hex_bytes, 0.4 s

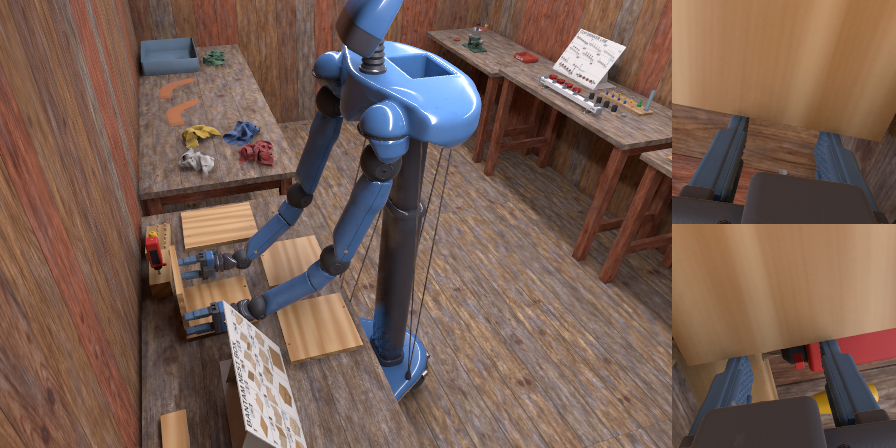R -540 1203 1336, -94 -5 -32, 4 -100 1, 54. L -446 1202 1081, -93 -5 -37, -5 100 -1, 53. Base. Camera 1300, 1 60 80, 100 -2 0

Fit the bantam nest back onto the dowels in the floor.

77481C8177F67C87FD6C577D7E48217F77CA8066DC800800800
